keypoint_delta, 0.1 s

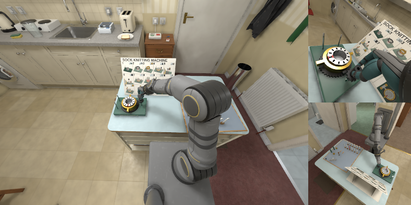R -97 560 450, -23 97 -10, -46 -1 89, 8, tips 14 25 104, 13 53 105, 6 38 53. Base. Camera 697, 0 81 59, 100 0 0

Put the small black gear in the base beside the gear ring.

R500530501497501506504501493t502517494i503483493m500500501
